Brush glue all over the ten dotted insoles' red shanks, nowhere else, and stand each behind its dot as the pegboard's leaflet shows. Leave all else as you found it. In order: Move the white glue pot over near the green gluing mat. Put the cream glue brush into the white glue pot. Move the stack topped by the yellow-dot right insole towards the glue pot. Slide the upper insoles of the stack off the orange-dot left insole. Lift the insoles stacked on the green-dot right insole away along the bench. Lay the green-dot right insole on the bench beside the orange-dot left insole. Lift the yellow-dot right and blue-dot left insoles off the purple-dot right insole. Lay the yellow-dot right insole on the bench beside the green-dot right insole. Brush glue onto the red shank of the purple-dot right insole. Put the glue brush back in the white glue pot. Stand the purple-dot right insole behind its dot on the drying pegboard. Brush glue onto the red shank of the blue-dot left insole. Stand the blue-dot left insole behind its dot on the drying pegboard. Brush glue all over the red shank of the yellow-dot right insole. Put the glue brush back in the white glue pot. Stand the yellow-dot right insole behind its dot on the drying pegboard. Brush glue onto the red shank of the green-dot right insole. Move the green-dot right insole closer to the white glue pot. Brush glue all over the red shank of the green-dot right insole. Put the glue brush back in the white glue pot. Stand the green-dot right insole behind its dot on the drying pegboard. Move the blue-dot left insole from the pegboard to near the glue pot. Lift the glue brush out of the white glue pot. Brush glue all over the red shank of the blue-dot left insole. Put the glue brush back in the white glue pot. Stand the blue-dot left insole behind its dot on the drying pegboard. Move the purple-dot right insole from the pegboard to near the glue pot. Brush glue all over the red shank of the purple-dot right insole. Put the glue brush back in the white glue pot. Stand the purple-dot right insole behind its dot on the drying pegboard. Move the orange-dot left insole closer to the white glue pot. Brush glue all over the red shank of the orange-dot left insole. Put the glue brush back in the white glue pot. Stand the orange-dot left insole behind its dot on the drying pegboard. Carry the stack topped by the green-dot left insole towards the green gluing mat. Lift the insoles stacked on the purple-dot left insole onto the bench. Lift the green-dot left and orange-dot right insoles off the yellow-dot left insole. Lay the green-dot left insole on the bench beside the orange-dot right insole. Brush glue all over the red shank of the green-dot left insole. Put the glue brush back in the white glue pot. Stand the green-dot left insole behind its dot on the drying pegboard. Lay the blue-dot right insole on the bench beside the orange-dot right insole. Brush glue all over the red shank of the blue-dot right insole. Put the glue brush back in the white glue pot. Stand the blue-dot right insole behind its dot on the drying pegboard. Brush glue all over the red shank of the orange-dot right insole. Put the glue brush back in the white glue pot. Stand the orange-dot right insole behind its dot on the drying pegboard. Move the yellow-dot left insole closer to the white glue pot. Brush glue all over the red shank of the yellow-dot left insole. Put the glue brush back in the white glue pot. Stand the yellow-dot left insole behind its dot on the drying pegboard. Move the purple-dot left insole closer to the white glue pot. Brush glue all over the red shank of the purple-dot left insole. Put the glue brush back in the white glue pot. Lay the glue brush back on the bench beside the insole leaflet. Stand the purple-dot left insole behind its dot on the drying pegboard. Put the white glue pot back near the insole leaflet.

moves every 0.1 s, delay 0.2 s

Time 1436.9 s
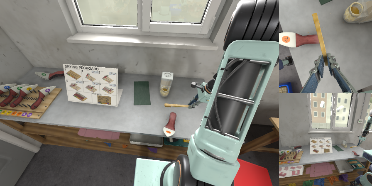C549 R588659361483598513516490598013e561525309 E506549

R484471540497494492500
R484471540497494493500
R484472540497495493500
R484472540497495493500
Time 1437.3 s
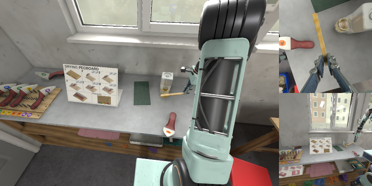C549 R581646379494600507505493600013e548525312 E506549

R484473539496494493500
R486475536497495494500
R489481528498496495500
R493489516499497497500
